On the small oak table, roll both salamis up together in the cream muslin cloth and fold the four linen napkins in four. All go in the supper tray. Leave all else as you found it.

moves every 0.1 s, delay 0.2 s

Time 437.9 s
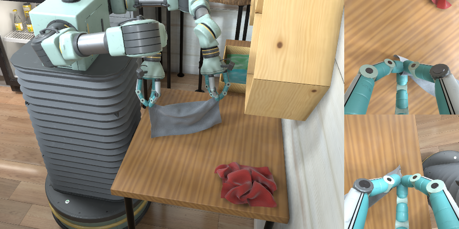C538 R478680494492591459438528573000t500490645i506504644m495504644e477598454 L540680503519591462459472413000t500509644i505499643m492496644e516621593

R499505522497500498500 L500504519497501501500
R499504523497500498500 L500504521497501501500
R499504523497500498500 L500504521496501501500
R499505522 L500505521497501501500
R499506522498501498500 L500506520497502501500
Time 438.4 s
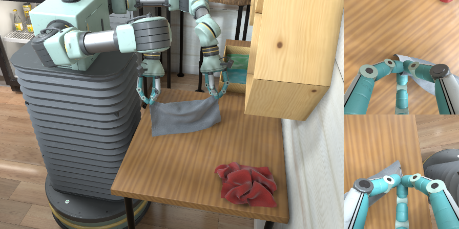C538 R478683502494589455438533572000t500490645i506504644m495504644e483601465 L541683510517589458458468415000t500509644i505499643m492496644e516625603

R499507521498501498500 L500507519498502501500
R500508520498501497500 L500509519497502502500
R499510520498500497500 L499510518
R499511518 L499511517498501502500
R499509513499500498500 L499508511
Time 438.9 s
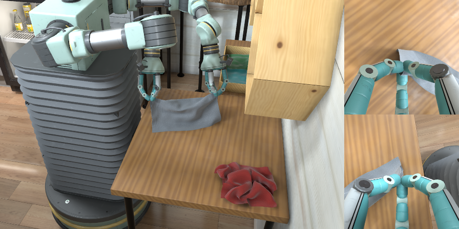C538 R479686511496587452440537571000t500490645i506504644m495504644e487604476 L541686518514587454457463417000t500509644i505499643m492496644e516628613

L499504506499501501500
hold
hold
hold
hold
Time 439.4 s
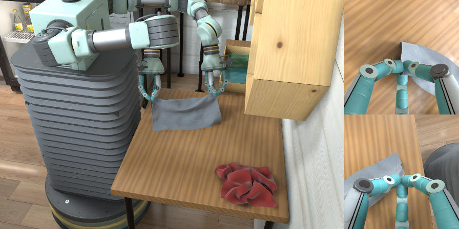C538 R479689515498587451441539571000t500490645i506504644m495504644e490607482 L542689522512587452457461419000t500509644i505499643m492496644e515631618

hold
hold
R499499499 L499499498
hold
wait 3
R499504505500500499500 L499504505500500501500
